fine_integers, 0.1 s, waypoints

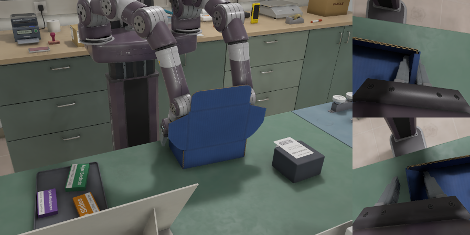R 373 -13 43, -49 5 -87, 9 100 1, 58. L 390 219 28, -45 7 -89, 8 100 5, 15. Base. Camera 1343 -424 689, -81 36 -46, 40 92 1
37280,-1272,4295,-1098,-26202,-436,5756,39035,21904,2764,-862,-26677,-848,1515,0,0,0

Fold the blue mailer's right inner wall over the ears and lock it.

37235,-1347,4220,-1107,-26205,-349,5719,38698,22036,2282,-644,-26138,-924,1250,51,-71,-4
